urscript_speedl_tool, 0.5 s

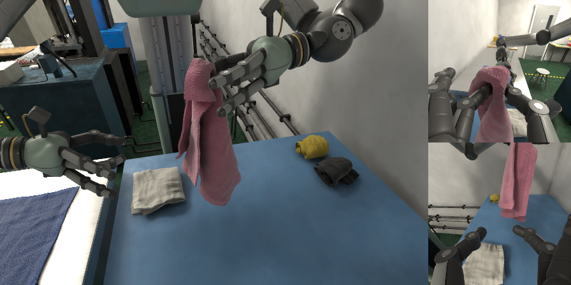R -211 294 352, 90 26 34, 35 0 -94, 42, tips 0 -31 145, 23 103 129, 0 29 146, -23 103 129. L -13 147 371, -95 18 -26, -26 0 96, 1, tips 0 12 146, 23 -78 145, 0 -7 147, -23 -83 143. Base. Camera 1378, -1 62 78, 100 2 0

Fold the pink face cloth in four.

speedl(in_tool([0.001, 0.000, 0.004, 0.00, 0.00, 0.00]), a=5) # right
rq_move(169) # right
set_thumb([0.000, 0.000, 0.000]) # right
set_index([0.000, 0.000, 0.000]) # right
set_middle([0.000, 0.000, 0.000]) # right
set_ring([0.000, 0.000, 0.000]) # right
speedl(in_tool([0.000, -0.001, -0.002, 0.00, 0.00, 0.00]), a=5) # left
rq_move(255) # left
set_thumb([0.000, 0.000, 0.000]) # left
set_index([0.000, 0.000, 0.000]) # left
set_middle([0.000, 0.000, 0.000]) # left
set_ring([0.000, 0.000, 0.000]) # left
set_base([0.000, 0.000, 0.000])
